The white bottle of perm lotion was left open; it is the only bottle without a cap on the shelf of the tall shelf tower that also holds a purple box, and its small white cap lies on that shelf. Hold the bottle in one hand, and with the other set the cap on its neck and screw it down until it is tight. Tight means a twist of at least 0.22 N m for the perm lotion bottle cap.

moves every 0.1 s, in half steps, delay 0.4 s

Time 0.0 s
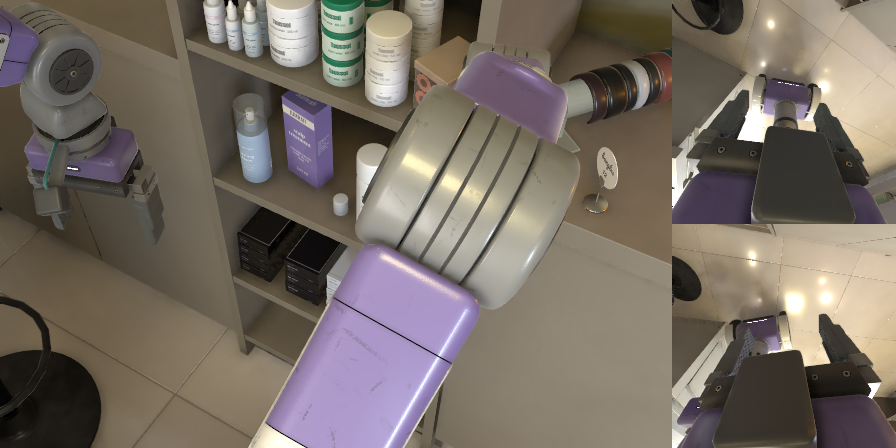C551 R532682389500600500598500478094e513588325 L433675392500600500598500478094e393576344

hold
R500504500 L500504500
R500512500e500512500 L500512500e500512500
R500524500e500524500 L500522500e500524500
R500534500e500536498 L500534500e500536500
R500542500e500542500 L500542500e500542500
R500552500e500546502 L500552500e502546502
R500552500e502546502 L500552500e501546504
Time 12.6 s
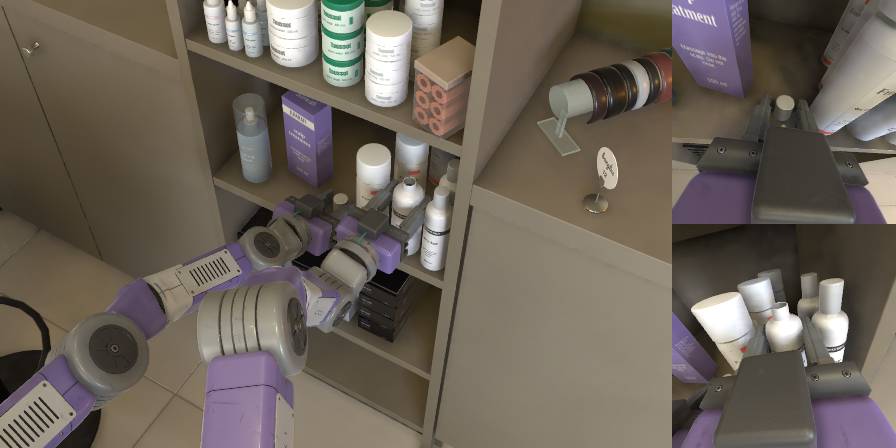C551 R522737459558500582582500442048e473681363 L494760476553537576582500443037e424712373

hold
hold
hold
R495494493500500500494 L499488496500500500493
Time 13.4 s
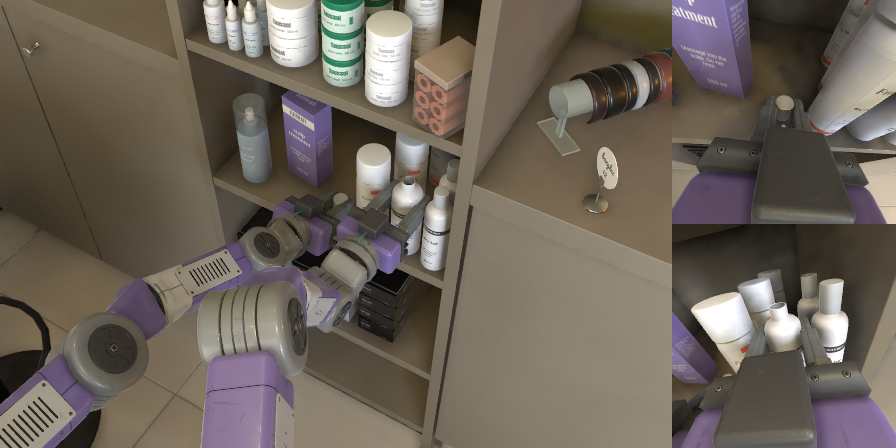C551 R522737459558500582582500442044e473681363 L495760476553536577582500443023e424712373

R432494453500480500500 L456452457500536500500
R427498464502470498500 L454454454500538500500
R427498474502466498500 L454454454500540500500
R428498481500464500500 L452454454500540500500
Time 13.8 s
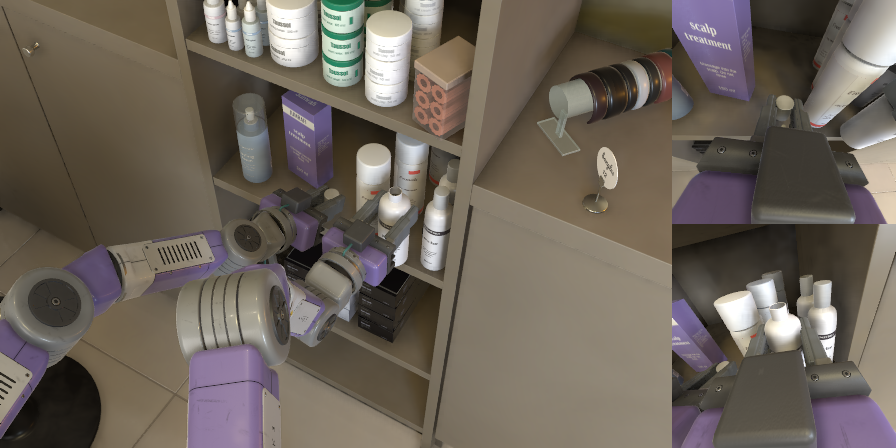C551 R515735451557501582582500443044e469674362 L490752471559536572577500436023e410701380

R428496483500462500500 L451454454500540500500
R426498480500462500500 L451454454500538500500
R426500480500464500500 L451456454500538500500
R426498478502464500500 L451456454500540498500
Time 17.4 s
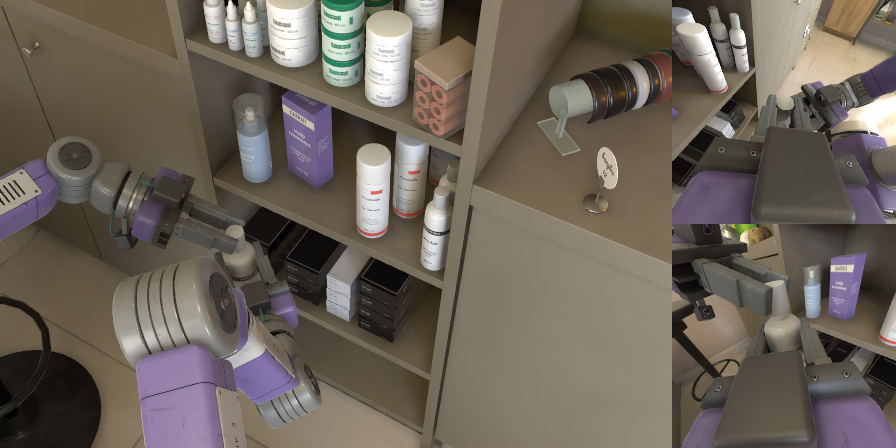C551 R458734430466500594594500534044e458664357 L460722426591537480478500402023e363692378

hold
hold
hold
hold
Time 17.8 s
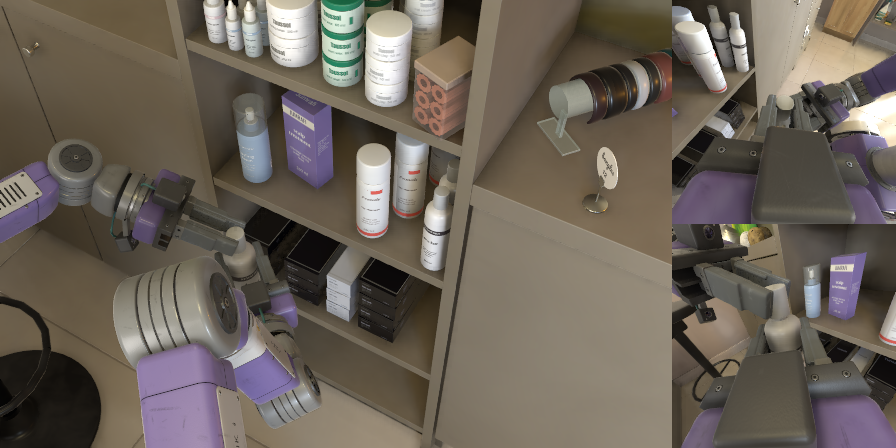C551 R458735430466500594594500534044e458664357 L460723426591537480478500402023e363693378

L502500500502500512500
L502500500506500527500
L502498498510500538500
L500502500510500540500
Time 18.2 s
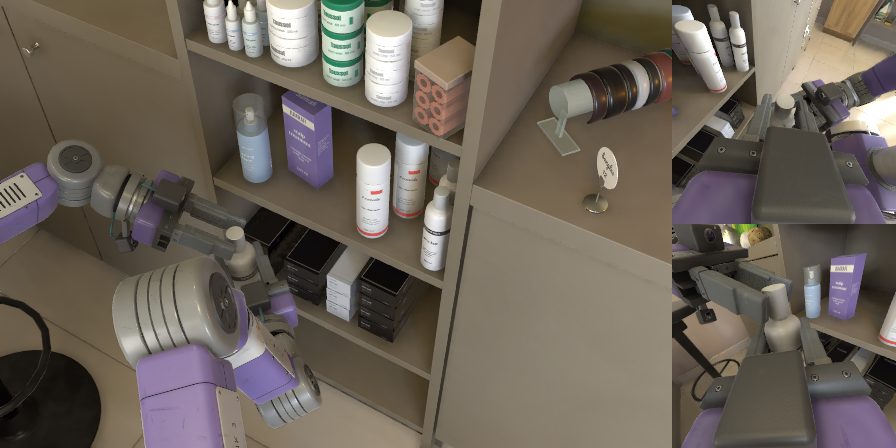C551 R458734430466500594594500534044e458664357 L460723426591537480478500402035e363693378

L502502500510500540500
L502502500510500540500
L500502498510500540500
L500502500510500540500
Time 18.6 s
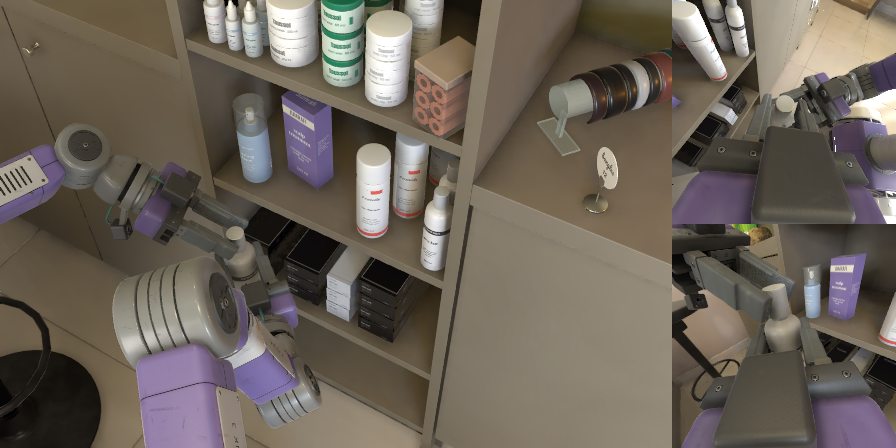C551 R458734430466500594594500534044e458664357 L460723426581555482478500402035e365684378

L500502500510500540500
L500502500508500540500
L498504500508500540500
L498504502510500538500
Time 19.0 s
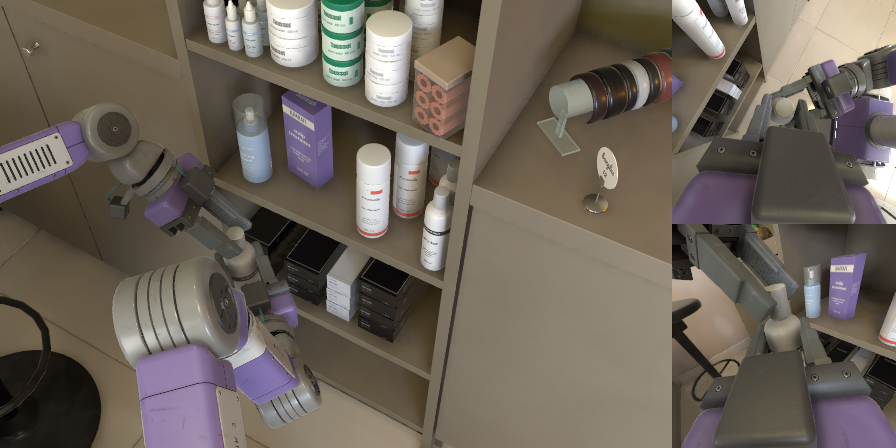C551 R458734430466500594594500534044e458664357 L460724426562577486478500402035e374670378

L498504500510500538500
L498504500510500540500
L498504500510500540500
L498504500510498540500
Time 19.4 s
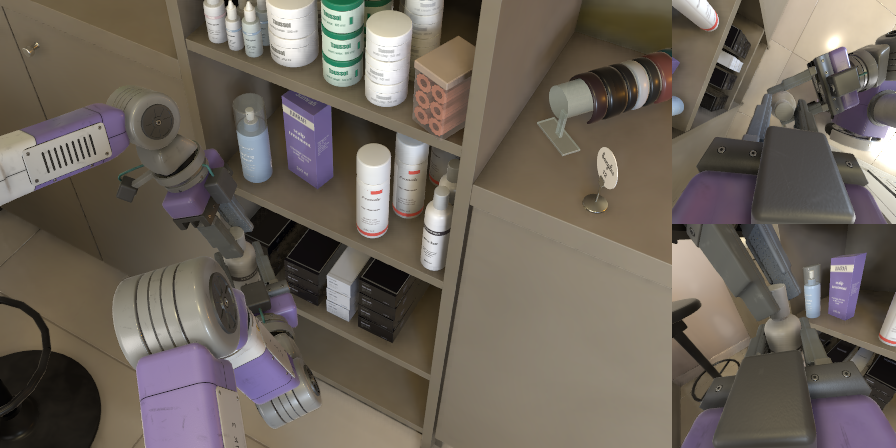C551 R458735430466500594594500534044e458664357 L460725426537593491478500402035e386662377

L498502500506468529500
L500502500500424512500
L498500502500396502500
L500500502500390500500
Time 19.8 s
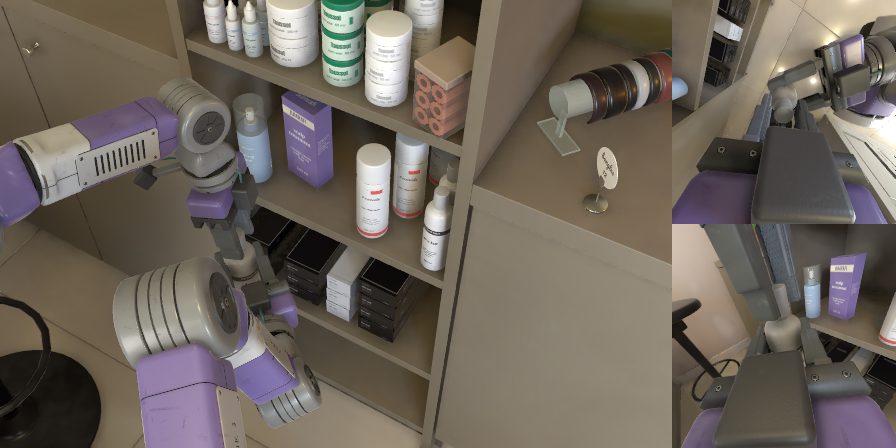C551 R458734430466500594594500534044e458664357 L460725426509600498478500402035e400659375

L502500500500390500500
L500500498500388500500e505492495
L500500498500388500500
L500500500500388500500
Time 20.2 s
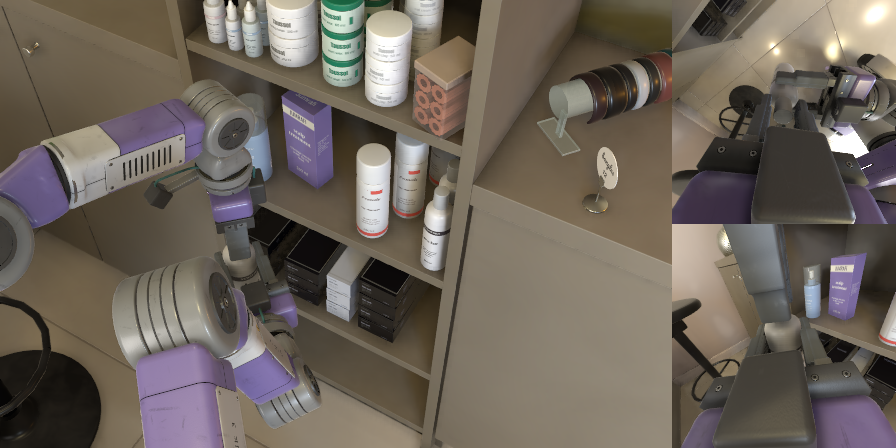C551 R458734430466500594594500534044e458664357 L459726427500600500534500406035e408658373

L500500500500388500500
L500498500500390500500
L500500500500390500500
L502500500502388500500
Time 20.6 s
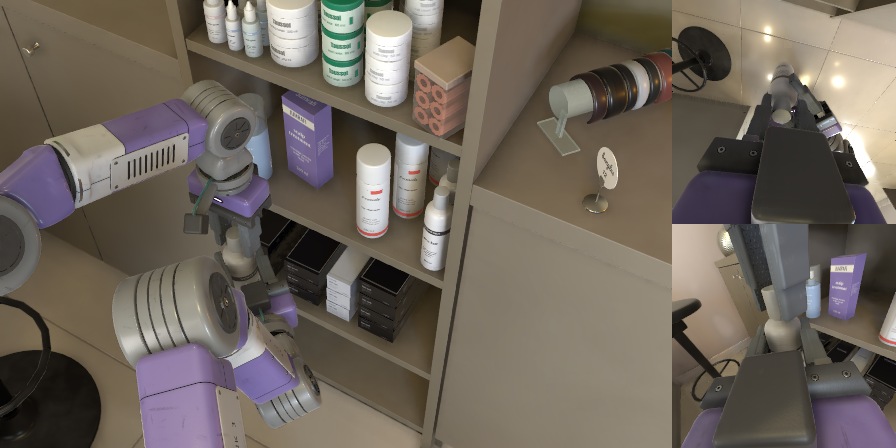C551 R458734430466500594594500534044e458664357 L459726426500600500587500451035e410656372

L500500500502388500500
L498498500500390500500
L500500500500422500500
L500500500500466500500
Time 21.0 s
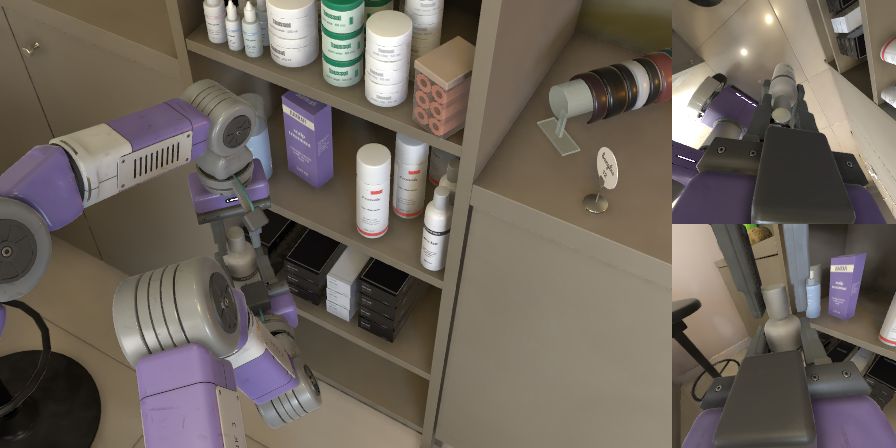C551 R458734430466500594594500534044e458664357 L459726427500600500592500540035e412654370

L500500498500492500500
L500500500
hold
L500500500500502500478
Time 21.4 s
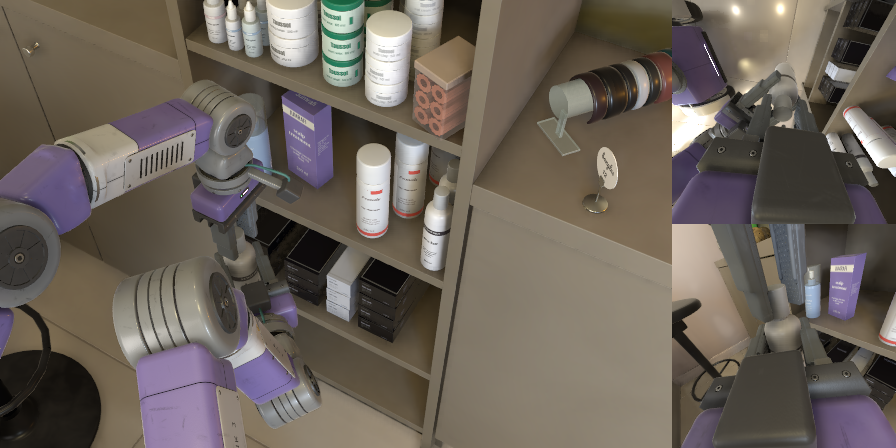C551 R458734430466500594594500534044e458664357 L459725427500600500549500587035e415652368

hold
hold
hold
hold
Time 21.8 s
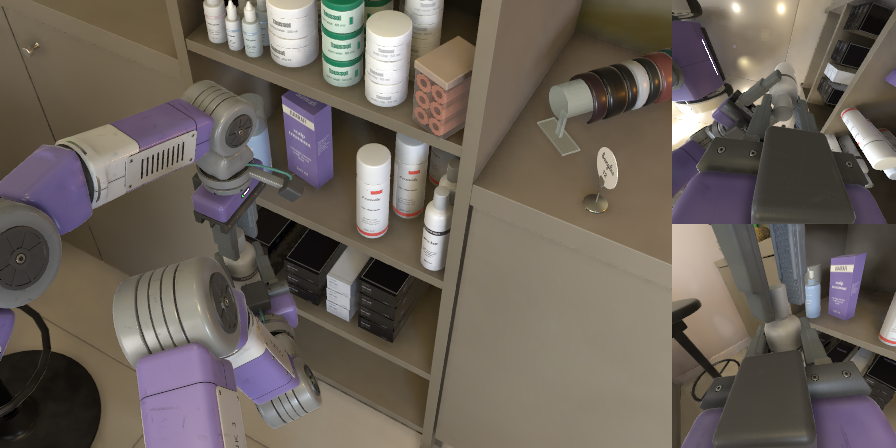C551 R458734430466500594594500534044e458664357 L459725427500600500548500588035e416652368

hold
hold
L500500500500518500500e491504507
L500500500500542500500
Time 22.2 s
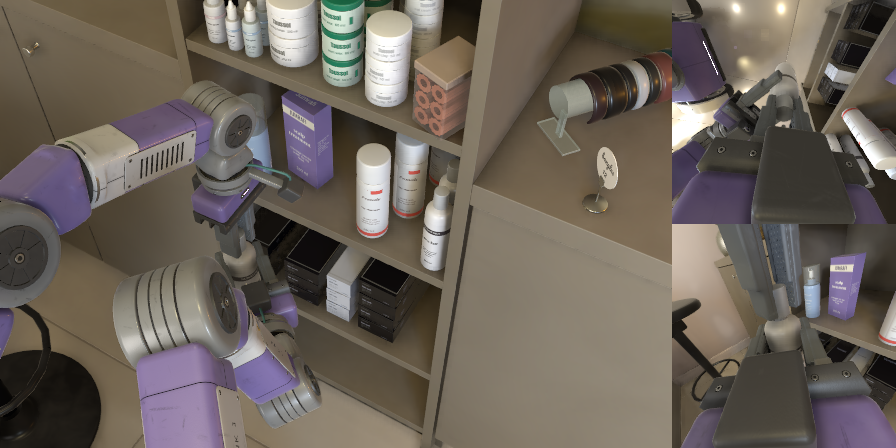C551 R458735430466500594594500534044e458664357 L459725426500600500548500588023e415652368

L500502500500572498500
L502502500500596500500
L502500502500608500500
L502500502500610500500
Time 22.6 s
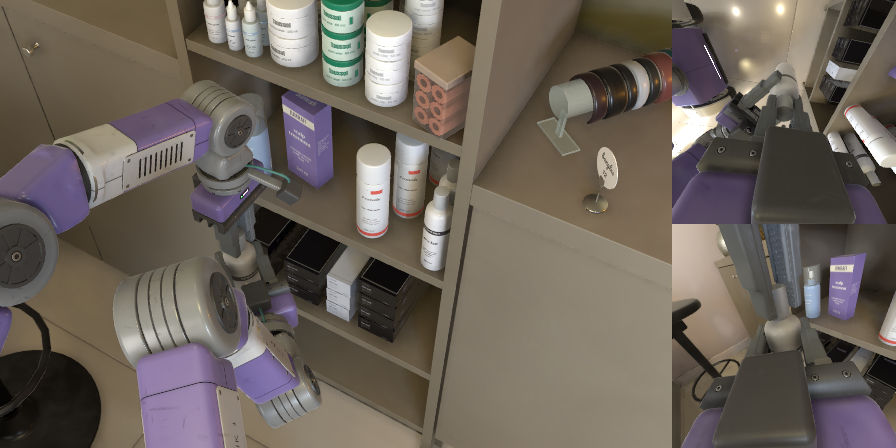C551 R458734430466500594594500534044e458664357 L459725426499600500556500583023e415652368

L500500502500612498500
L502500500500612500500
L502500500500612500500
L502500500500612500500
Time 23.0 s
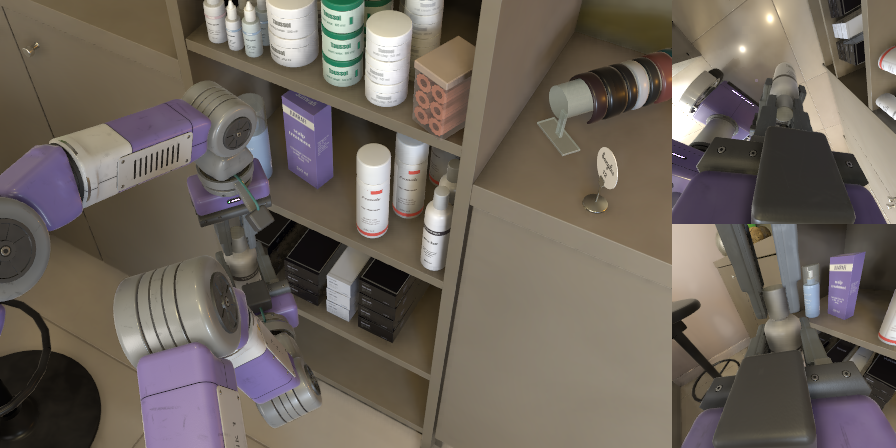C551 R458735430467500594594501533044e458664357 L459726426499600500596500527023e412653370

L502500500500612500500
L502500500500612500500e488518512
L502502500498612500500
L502502500498612500500
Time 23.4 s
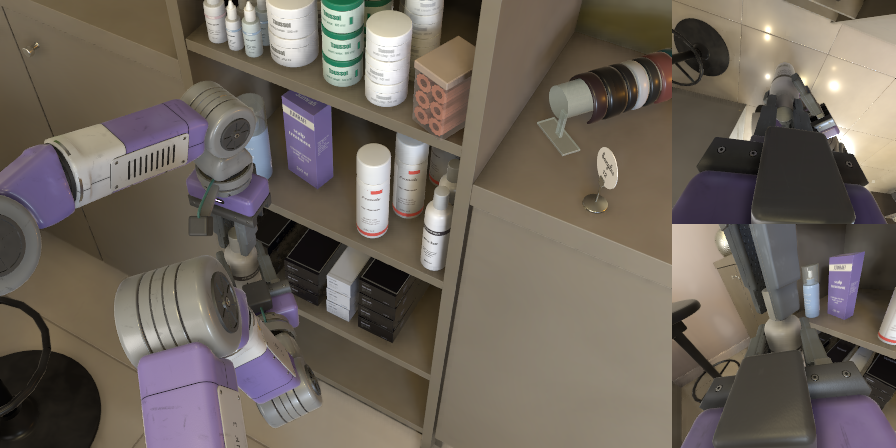C551 R458735430467500594594501533044e458664357 L459726426500600500590501457023e410655371

L504500499500612500500
L504500499500612500500
L502500498500612500500
L502500498500612500500
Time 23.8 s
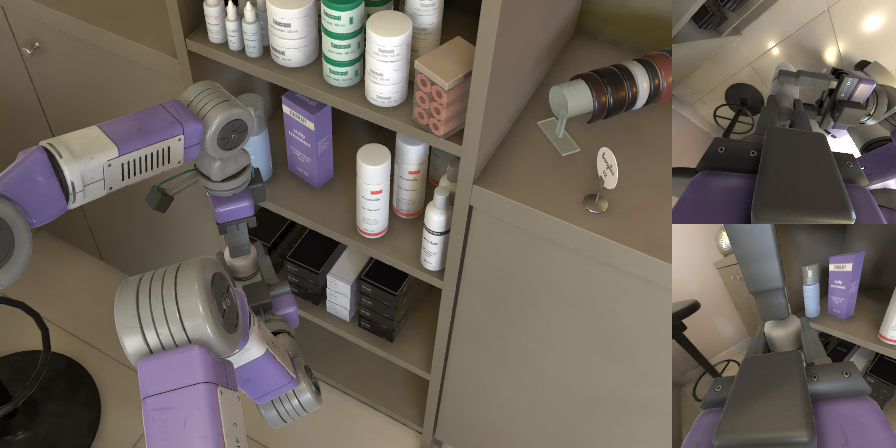C551 R458735430467500594594501533044e458664357 L459726427500600500521500402023e407658373

L502500498500612500500
L502502498500612502500
L502502498500612502500
L503500496500612500500e493516509
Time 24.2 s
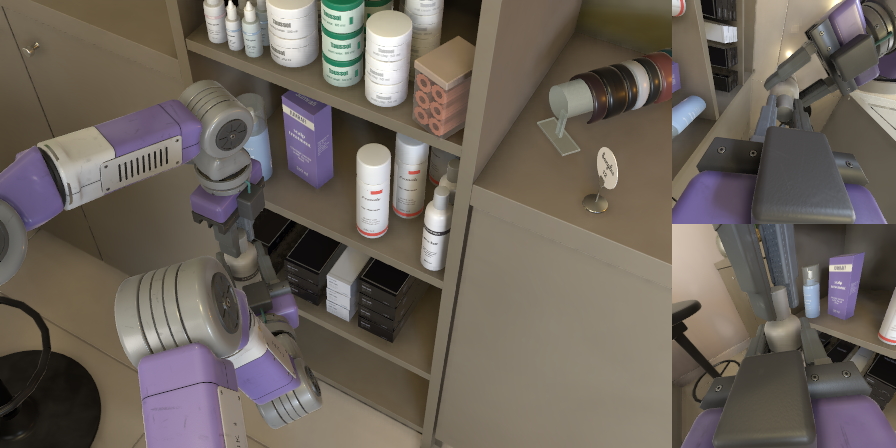C551 R458734430467500594594501533044e458664357 L459726427500600500443500418023e405660375

L502500498500598500500
L502502498500578500500
L502502498500556500500
L500500498500538500500
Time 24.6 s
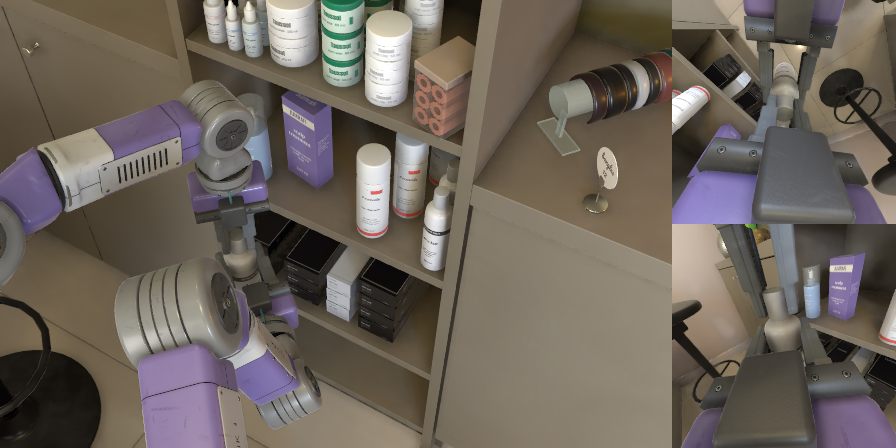C551 R458734429467499594594501533044e458665357 L459726427500600500401500486023e405662376

L500500498500526500500
L500500498500518500500
L502500498500512500500
L502500498500510502500
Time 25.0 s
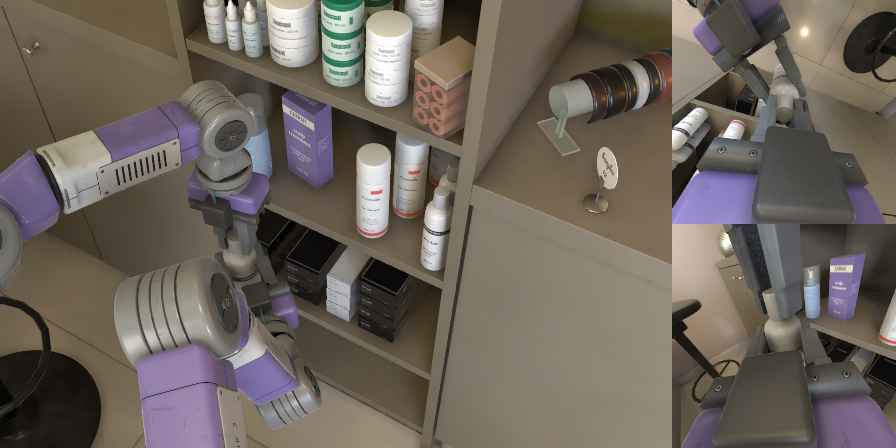C551 R458734429467499594594500533044e458665357 L459726427500600500406500534023e403664377

hold
L500500498500504500500
hold
hold
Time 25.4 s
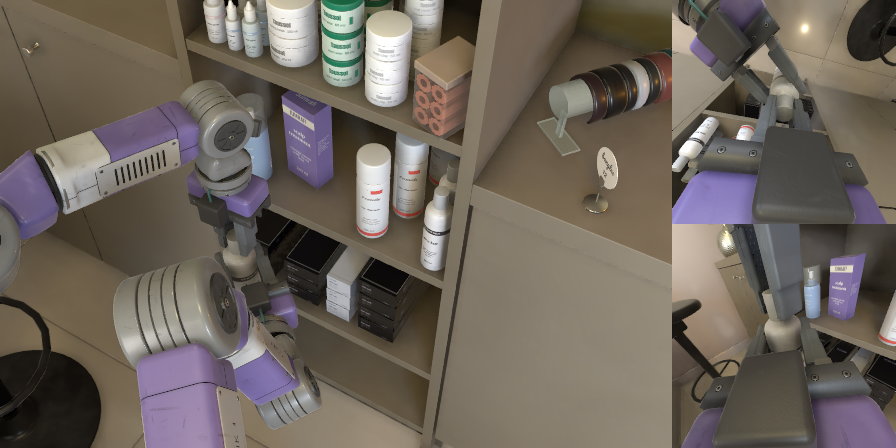C551 R458734429467499594594500533044e458664357 L459726427500600500413500549023e403665377

hold
L500500498500504500521
L500500498500506500500
hold
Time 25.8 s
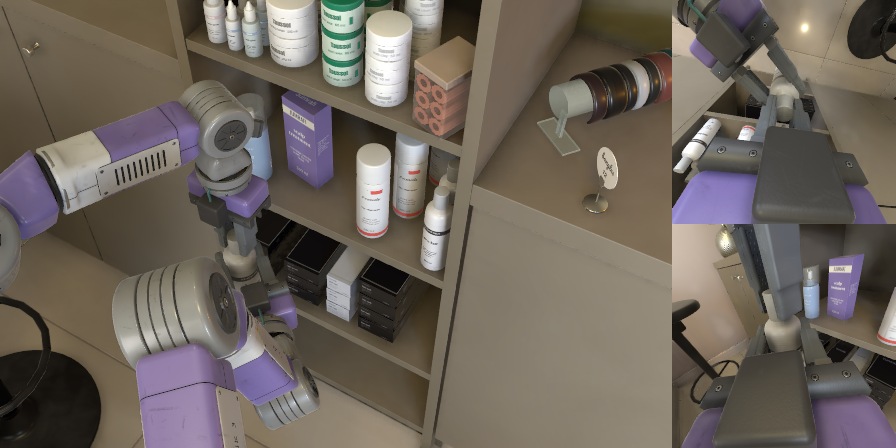C551 R458734429468499595595500532044e458664357 L459726427500600500413500550023e403665377

L500498498
L500482498
R504500503 L496462501
R514500504500506500500 L476444510
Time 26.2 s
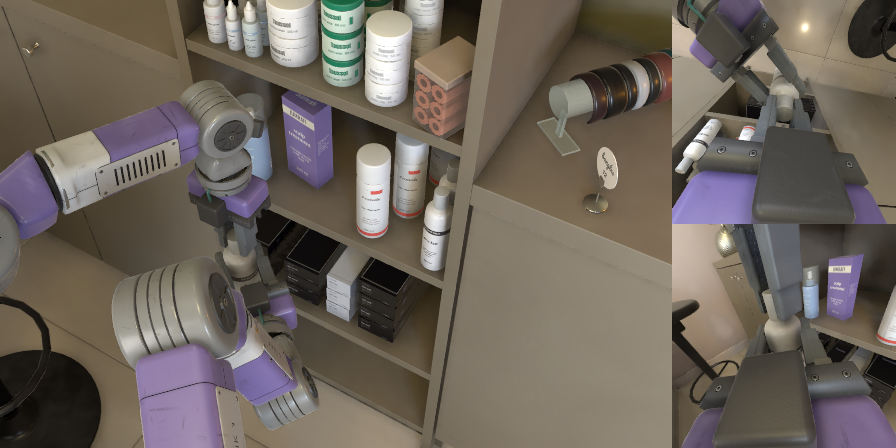C551 R458734429468499595595500532044e458664357 L459726427501600500414501551023e403665377

R525500508500514500500 L450438521
R542498515500522500500 L427452529
R557498521500530500500 L418470532
R571500523500536500500 L431482528
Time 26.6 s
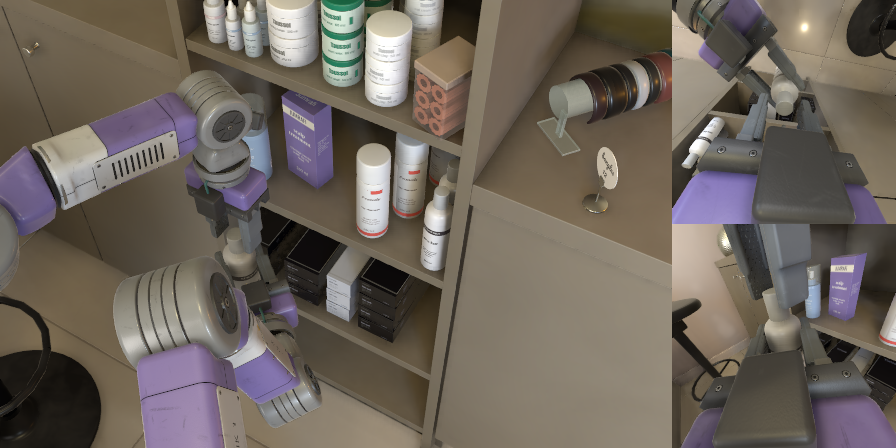C551 R458734430466500594594500534044e458664357 L459722426500600500415500552044e403663376

R575500524500538500500e506504503 L453488519
R578500522500538500500 L478494509
R576500522500538500500
R578500522500540502500
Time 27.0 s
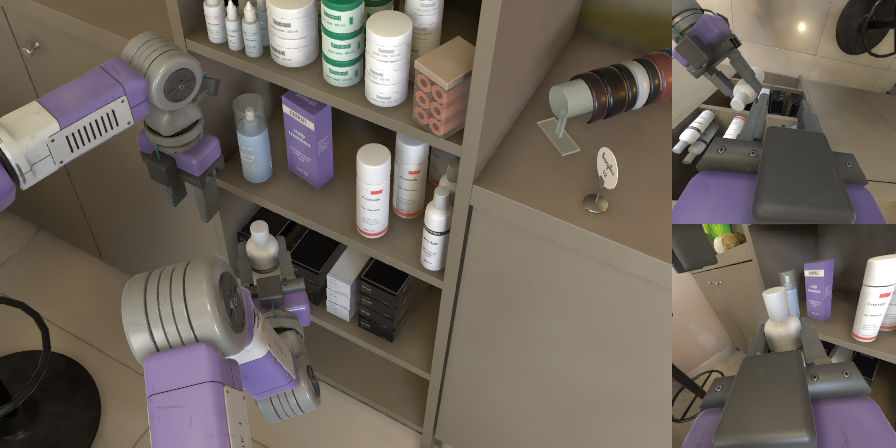C551 R468735434484500599599500516044e460664357 L444712433500600500415500552044e396659375

R578500522500540500500
R576500522500538500500 L500500500
R574500520500538500500
R574500518500538500500
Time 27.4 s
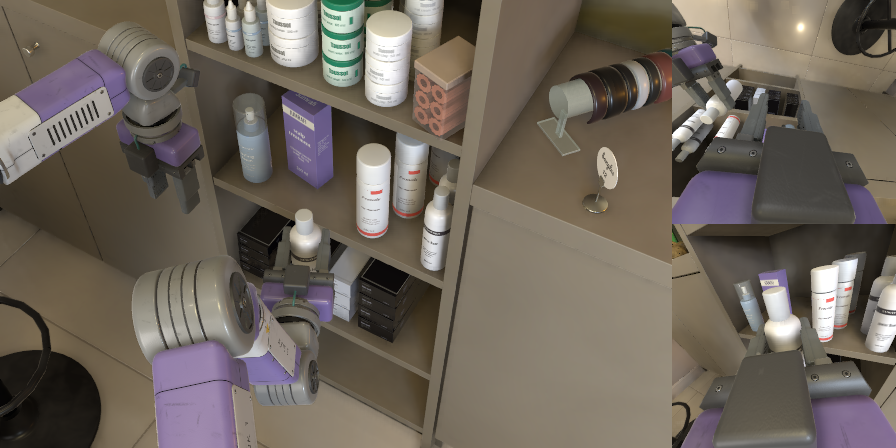C551 R484735439512500599599500488044e462665358 L439711434500600500415500552044e393658375

R572500519500536500500
R565500526500530500500
R556500531500522500500
R545502535500512500500
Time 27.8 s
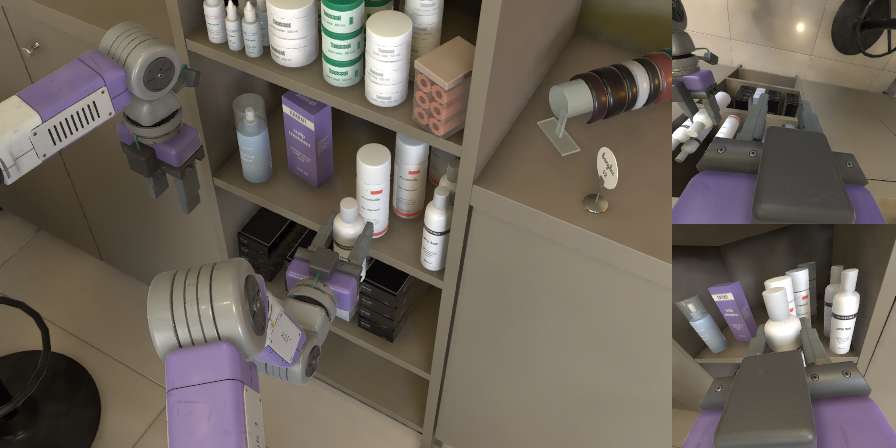C551 R501735444540500592592500460044e464667359 L439711434500600500415500552044e393658375

R536502540
R530504539
R525504536
R518506525
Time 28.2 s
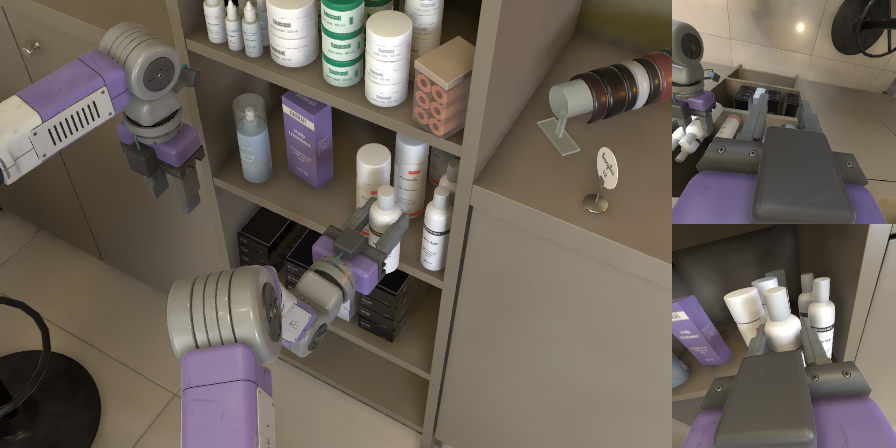C551 R514735450557500582582500443044e468672361 L439711434500600500415500552044e393658375

R510506514
hold
hold
R500500500
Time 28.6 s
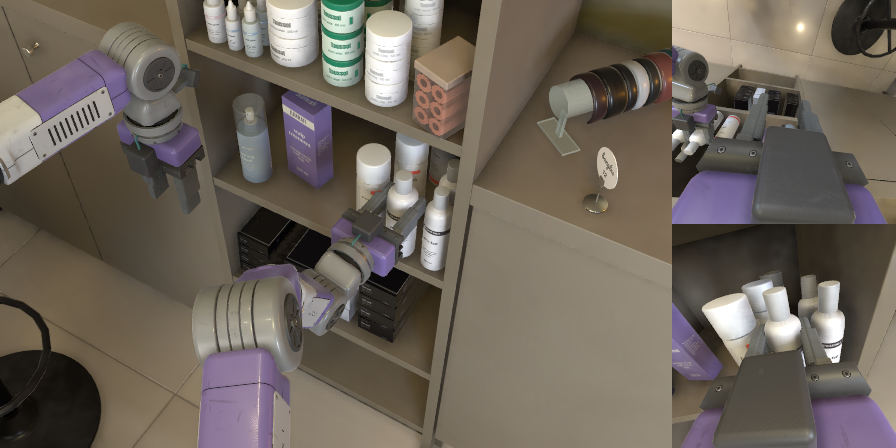C551 R520736458558500581581500442044e472679363 L439711434500600500415500552044e393658375

R500500500
R500500500500500500510
R500500500500500500505
hold
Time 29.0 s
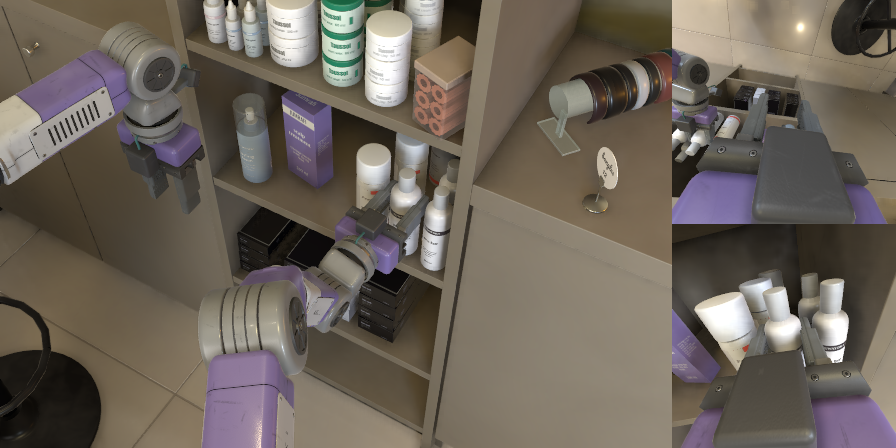C551 R521737459558500582582500442044e474681363 L439711434500600500415500552044e393658375

hold
R498500498
R492502489
R485500479
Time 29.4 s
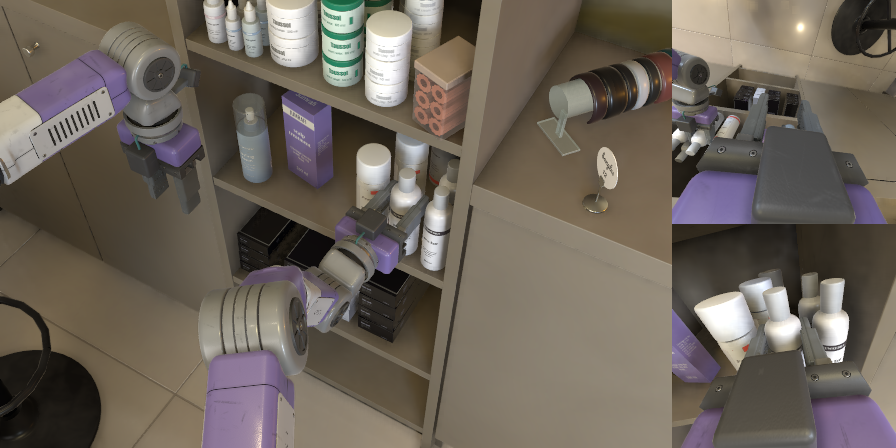C551 R521737459558500582582500442045e474681363 L439711434500600500415500552044e393658375

R478498470
R475498466
R468496457e469472493
R461494449
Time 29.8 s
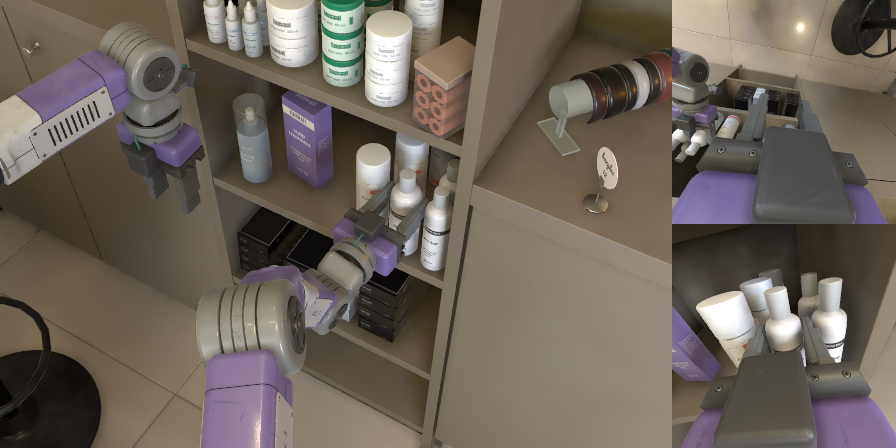C551 R520737458558500582582500442049e473680363 L439711434500600500415500552044e393658375

R458490445
R460492445
R468492457
R478496470
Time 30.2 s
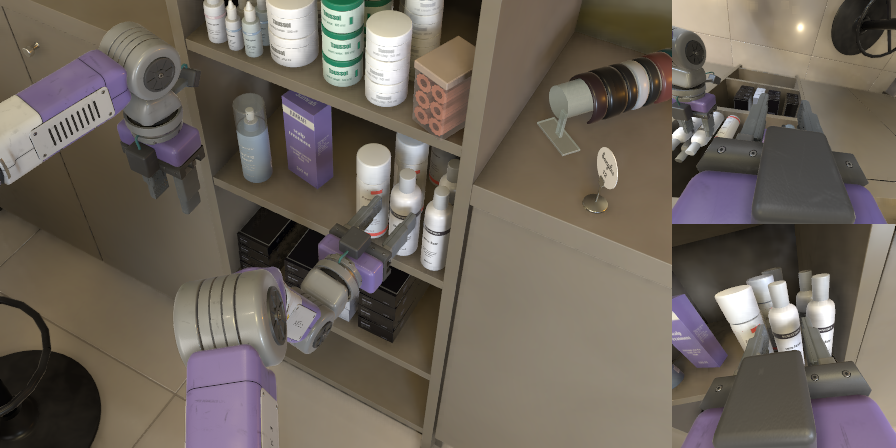C551 R514737449558500582582500442049e469675362 L439711434500600500415500552044e393658375

R490498486
hold
hold
R500500500
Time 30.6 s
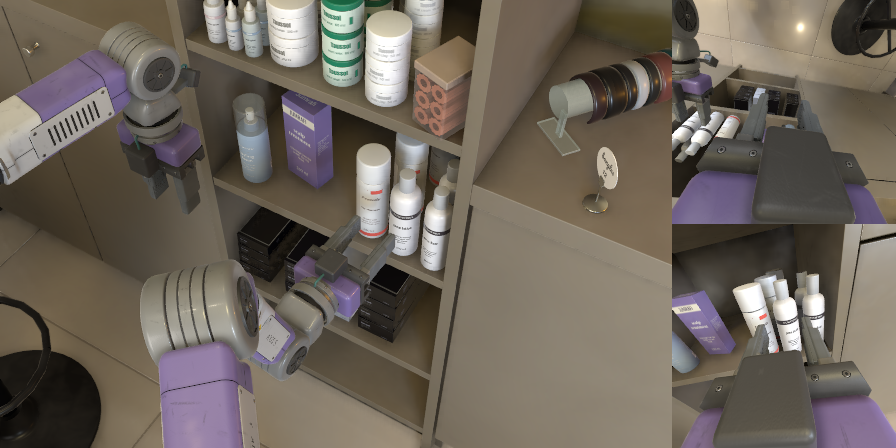C551 R506735439558500582582500442049e463668359 L439711434500600500415500552044e393658375

hold
hold
hold
hold
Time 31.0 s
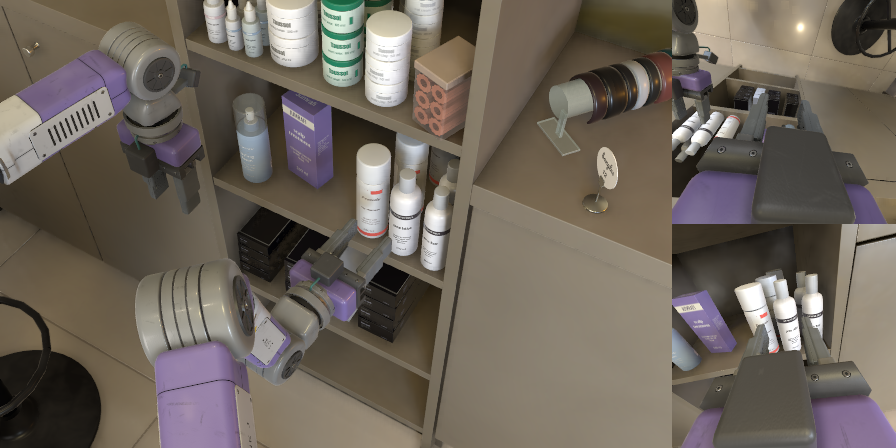C551 R506735438558500582582500442049e462667359 L439711434500600500415500552044e393658375

hold
hold
hold
hold
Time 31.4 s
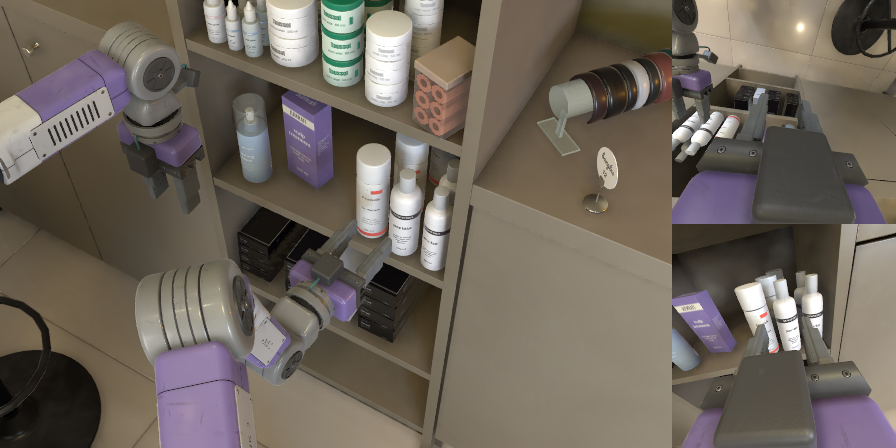C551 R506735437558500582582500442049e462667359 L439711434500600500415500552044e393658375

hold
hold
hold
hold
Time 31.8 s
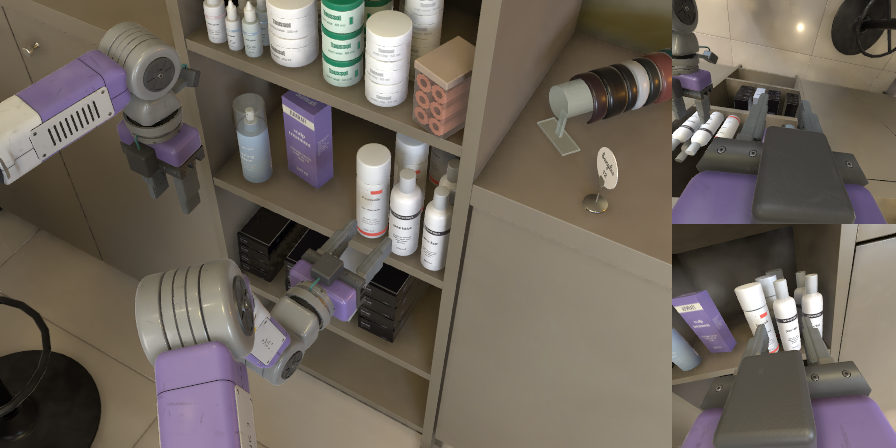C551 R506735437558500582582500442049e462667359 L439711434500600500415500552044e393658375

done
